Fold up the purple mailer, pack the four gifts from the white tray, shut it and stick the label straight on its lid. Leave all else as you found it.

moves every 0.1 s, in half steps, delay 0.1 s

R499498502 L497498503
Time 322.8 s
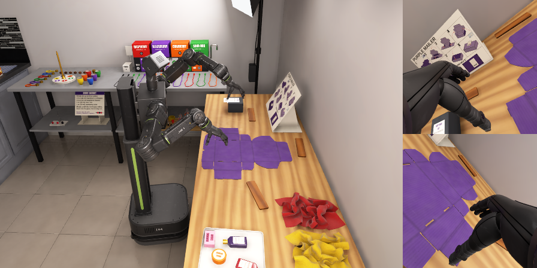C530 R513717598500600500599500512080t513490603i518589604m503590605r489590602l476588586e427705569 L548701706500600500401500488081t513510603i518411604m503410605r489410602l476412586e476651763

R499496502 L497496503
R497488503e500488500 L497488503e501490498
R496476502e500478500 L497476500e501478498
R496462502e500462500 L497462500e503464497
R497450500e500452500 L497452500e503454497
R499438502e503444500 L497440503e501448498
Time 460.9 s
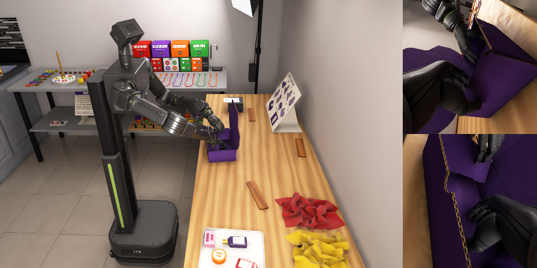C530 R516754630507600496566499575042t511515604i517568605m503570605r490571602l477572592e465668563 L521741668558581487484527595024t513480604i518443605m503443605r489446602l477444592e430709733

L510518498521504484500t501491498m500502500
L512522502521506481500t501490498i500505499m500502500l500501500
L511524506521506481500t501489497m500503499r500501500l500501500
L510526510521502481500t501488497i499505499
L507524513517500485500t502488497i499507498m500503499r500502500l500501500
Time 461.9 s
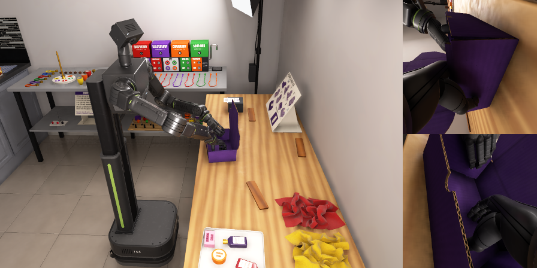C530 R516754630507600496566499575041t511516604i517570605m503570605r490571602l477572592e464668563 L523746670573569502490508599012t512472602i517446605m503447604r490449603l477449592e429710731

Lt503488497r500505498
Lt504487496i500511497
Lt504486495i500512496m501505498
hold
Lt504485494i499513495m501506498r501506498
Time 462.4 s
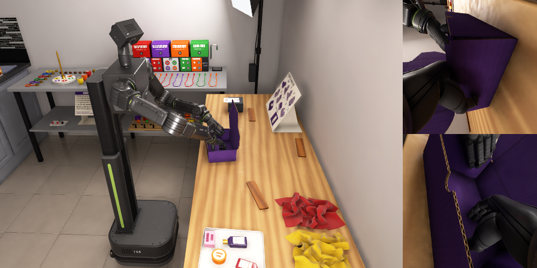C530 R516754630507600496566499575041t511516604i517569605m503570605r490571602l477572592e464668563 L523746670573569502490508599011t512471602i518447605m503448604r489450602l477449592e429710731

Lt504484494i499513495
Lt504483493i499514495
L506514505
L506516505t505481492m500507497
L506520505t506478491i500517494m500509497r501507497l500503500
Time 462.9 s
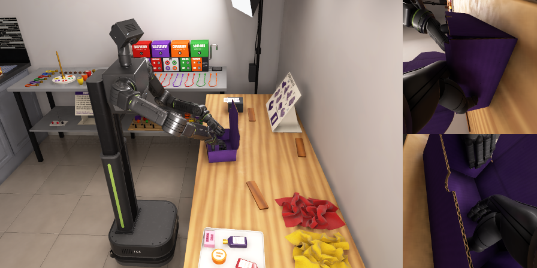C530 R516754630507600496566499575041t511516604i517569605m503570605r490571602l477572592e464668563 L523746670573569502490508599009t512470602i517448604m504448604r489450602l477449592e429710731

L506522505
L506524505t507477489i500518493m500509497
Lt505474487i499516494r500504498l501503499
Lt506473486
hold
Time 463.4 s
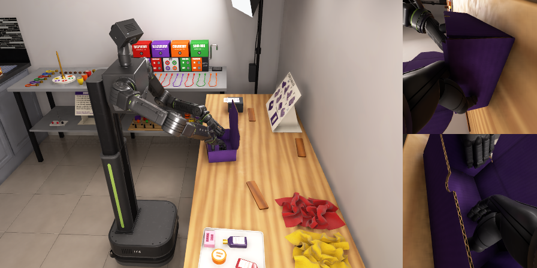C530 R516754630507600496566499575041t511516604i517569605m503570605r490571602l477572592e464668563 L523747670573568502490508599005t511469602i518452604m503451603r490450602l476450592e429710731

Lt507472485i500516493
hold
Lt508471484i501517492m501508497
Lt508470483
hold
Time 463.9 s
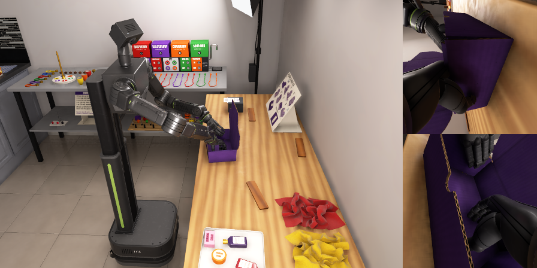C530 R516754630507600496566499575041t511516604i517569605m503570605r490571602l477572592e464669563 L523747670573569502490507599004t509468601i515452604m503451604r489450602l476450592e429710731

Lt508469481i499518491m501509496
hold
Lt508470482i498517492
L506520502t507476488i500513494m500506498l501503499
L506524505t506484494i499509497m499504499r501502499
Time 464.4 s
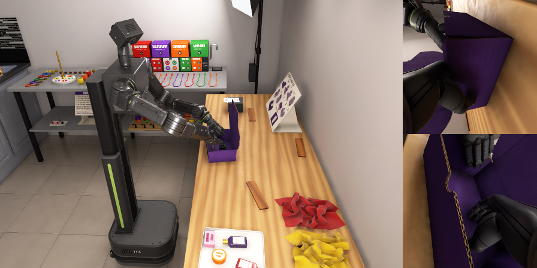C530 R516754630507600496566499575041t511516604i517569605m503570605r490571602l477572592e464669563 L523747671573569502490507599003t509467601i518453604m504451603r489450602l476449592e429710731

L505526507t505489497i498505498m499502500r501502500l501502500
L505528507t504492498i498504499r500501500
L507528508t504494499i500503499m500501500r500501500
Lt504496499i500502499
Lt504497500
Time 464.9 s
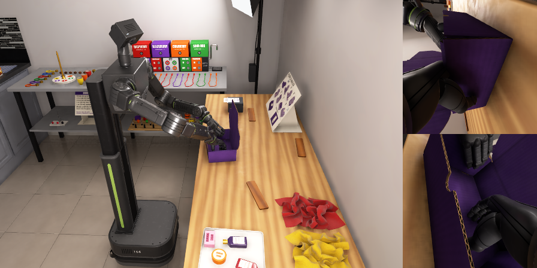C530 R516754630507600496566499575040t511517604i517570605m503570605r490571602l477572592e464669563 L523748670572570503489507599005t510469602i517452604m503451604r489450602l476449592e429710731

Li500501500m501500500
Lt503496499i500503500m500502500
hold
Lt502496499
hold
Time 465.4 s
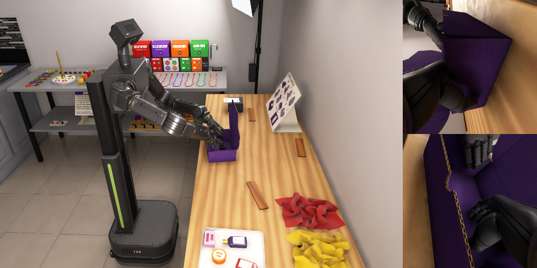C530 R516754630507600496566499575040t511517604i517570605m503570605r490571602l477572592e464669563 L523748670571570503489507599006t511470603i517452605m503451605r490450602l477449592e429710731

hold
hold
hold
hold
hold
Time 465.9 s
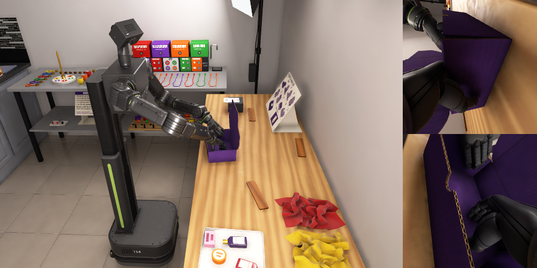C530 R516754630507600496566499575040t511517604i517570605m503570605r490571602l477572592e464669563 L523748670571570503489507599006t511470603i517452605m503451605r490450602l477449592e429710731

hold
hold
hold
hold
hold
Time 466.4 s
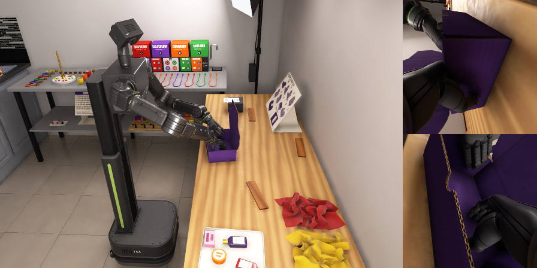C530 R516754630507600496566499575040t511517604i517570605m503570605r490571602l477572592e464669563 L523748670571570503489507599006t511470603i517452605m503451605r490450602l477449592e429710731

hold
hold
hold
Lt501498500i500502500m500501500l500501500
Lt500499500i500501500m500501500r500501500l500501500
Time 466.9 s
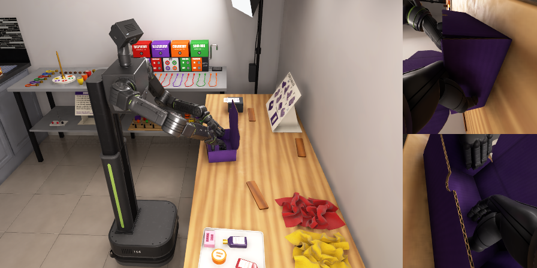C530 R516754630507600496566499575040t511517604i517570605m503570605r490571602l477572592e464669563 L523748670571570503489507599006t511470603i518452605m503451605r490450602l477449592e429710731

Lt500501500i500499500m500499500r500499500l500499500
Lt500502500i500498500m500498500r500498500l500498500
Lt500502500i500497500m500497500r500497500l500497500
Lt500503500i500497500m500497500r500497500l500497500
Lt501505500i500494500m500494500r500494500l501493499
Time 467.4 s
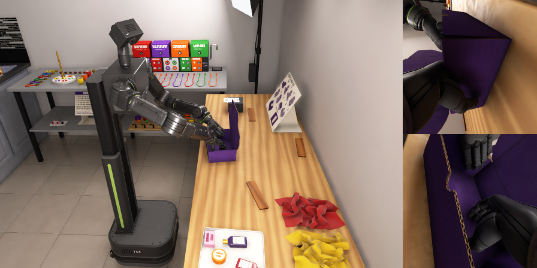C530 R516754630507600496566499575040t511517604i517570605m503570605r490571602l477572592e464669563 L523749671571571503488507599011t511472603i518449605m503448605r490447602l476447593e429710731

L505520507t501505501i500494500
Ll500495499
Lt501503501
Li500499500
hold
L505524507
L505530509
L505532509
